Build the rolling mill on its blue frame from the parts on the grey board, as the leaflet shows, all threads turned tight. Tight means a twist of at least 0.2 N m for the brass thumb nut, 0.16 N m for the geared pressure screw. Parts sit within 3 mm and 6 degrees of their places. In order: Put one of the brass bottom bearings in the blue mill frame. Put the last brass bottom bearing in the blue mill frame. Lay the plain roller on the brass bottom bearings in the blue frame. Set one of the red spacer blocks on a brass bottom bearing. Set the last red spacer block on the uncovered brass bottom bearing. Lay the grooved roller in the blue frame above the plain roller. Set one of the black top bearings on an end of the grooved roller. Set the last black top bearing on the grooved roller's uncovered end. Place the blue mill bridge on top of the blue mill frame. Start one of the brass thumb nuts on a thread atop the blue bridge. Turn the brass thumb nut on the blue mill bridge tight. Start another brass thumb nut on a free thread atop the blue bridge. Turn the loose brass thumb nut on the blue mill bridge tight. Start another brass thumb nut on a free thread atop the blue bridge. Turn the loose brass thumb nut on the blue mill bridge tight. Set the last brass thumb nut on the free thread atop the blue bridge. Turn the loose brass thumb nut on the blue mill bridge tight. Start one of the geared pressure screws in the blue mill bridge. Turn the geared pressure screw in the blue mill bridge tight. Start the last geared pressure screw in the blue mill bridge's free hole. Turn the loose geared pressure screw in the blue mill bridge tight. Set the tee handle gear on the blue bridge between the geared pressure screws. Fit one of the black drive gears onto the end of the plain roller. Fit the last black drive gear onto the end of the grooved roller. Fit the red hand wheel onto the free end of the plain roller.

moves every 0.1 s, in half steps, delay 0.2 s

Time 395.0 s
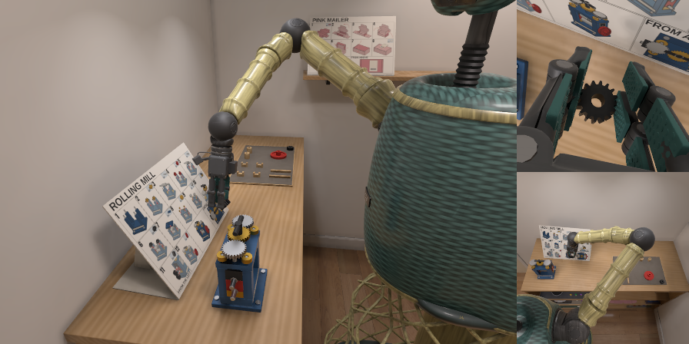C526 R465624443491598481511520597032e525509544

R501500503 B500500516
R502500505
hold
hold
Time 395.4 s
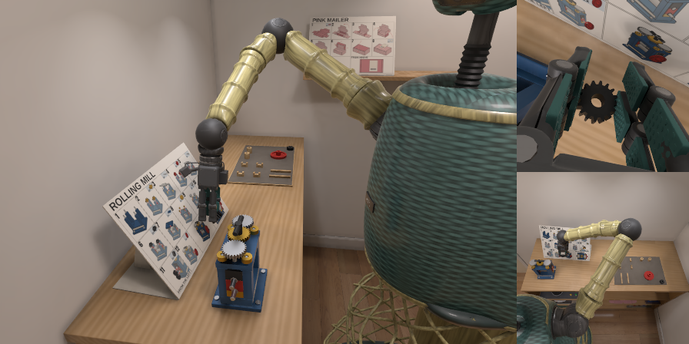C526 R463624434492598480505520598032e517509539

hold
hold
R500500487499494497500
R499500473498488495500
